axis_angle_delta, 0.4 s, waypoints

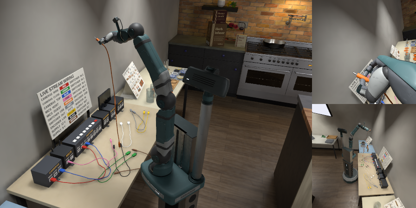R 231 -346 1691, 80 -43 -43, -51 -85 -10, 1, tips 18 34 106, 19 56 108, 6 46 62. Base. Camera 752 862 2043, -53 -70 -48, -81 58 3

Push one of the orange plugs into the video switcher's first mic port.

position: 0.0 0.0 0.0; rotation: 0.01 0.51 -0.86 0.1; gripper: 0.0; thumb: 0.1 0.6 -0.3; index: 0.1 -0.7 -0.3; middle: 0.0 0.0 0.0
base: 0.0 0.0 0.0
